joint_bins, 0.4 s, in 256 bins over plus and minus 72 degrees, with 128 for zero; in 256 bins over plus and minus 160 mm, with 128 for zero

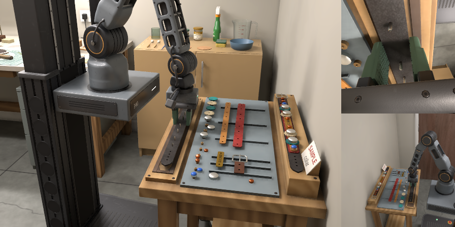R joints 13 25 138 0 18 -110, 350 -66 32, 0 0 -100, -99 -12 0, 31. Torso joints 526. Base. Camera 654 -1089 528, -29 87 -41, 95 32 -1

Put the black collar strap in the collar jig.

129 129 129 128 126 127 55 128 128 128 128
